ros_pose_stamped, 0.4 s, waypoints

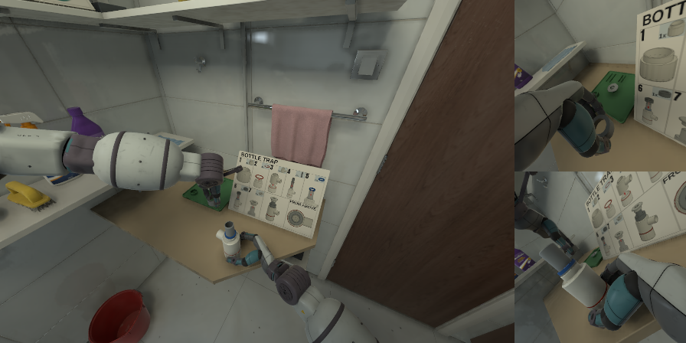R 573 155 25, -3 95 -30, 100 3 0, 58, tips 23 19 153, 31 96 155, 7 98 155. L 717 272 147, 2 -1 -100, -73 -68 0, 45, tips 21 -22 153, 34 -87 154, 9 -87 154. Base. Camera 212 12 658, 81 11 -57, 14 -99 0
right_pose: {position: {x: 0.5727, y: 0.1548, z: 0.0253}, orientation: {x: -0.560, y: -0.579, z: -0.414, w: 0.424}}
right_gripper: {position: 0.0578}
right_thumb: {thumb_x: 0.0230, thumb_y: 0.0186, thumb_z: 0.1529}
right_index: {index_x: 0.0309, index_y: 0.0961, index_z: 0.1549}
right_middle: {middle_x: 0.0068, middle_y: 0.0975, middle_z: 0.1547}
left_pose: {position: {x: 0.7175, y: 0.2724, z: 0.1468}, orientation: {x: 0.917, y: -0.399, z: 0.009, w: 0.001}}
left_gripper: {position: 0.0450}
left_thumb: {thumb_x: 0.0213, thumb_y: -0.0216, thumb_z: 0.1532}
left_index: {index_x: 0.0338, index_y: -0.0873, index_z: 0.1545}
left_middle: {middle_x: 0.0089, middle_y: -0.0865, middle_z: 0.1544}
base: {forward: 0.0000, left: 0.0000, turn_left: 0.000}

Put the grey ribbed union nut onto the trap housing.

right_pose: {position: {x: 0.5730, y: 0.1549, z: 0.0218}, orientation: {x: -0.561, y: -0.579, z: -0.414, w: 0.423}}
right_gripper: {position: 0.0433}
right_thumb: {thumb_x: 0.0219, thumb_y: 0.0550, thumb_z: 0.1442}
right_index: {index_x: 0.0298, index_y: 0.0730, index_z: 0.1502}
right_middle: {middle_x: 0.0061, middle_y: 0.0851, middle_z: 0.1516}
left_pose: {position: {x: 0.6119, y: 0.1911, z: 0.2094}, orientation: {x: 0.954, y: -0.299, z: 0.003, w: 0.001}}
left_gripper: {position: 0.0300}
left_thumb: {thumb_x: 0.0222, thumb_y: -0.0405, thumb_z: 0.1502}
left_index: {index_x: 0.0327, index_y: -0.0780, index_z: 0.1525}
left_middle: {middle_x: 0.0083, middle_y: -0.0779, middle_z: 0.1521}
base: {forward: 0.0000, left: 0.0001, turn_left: 0.000}
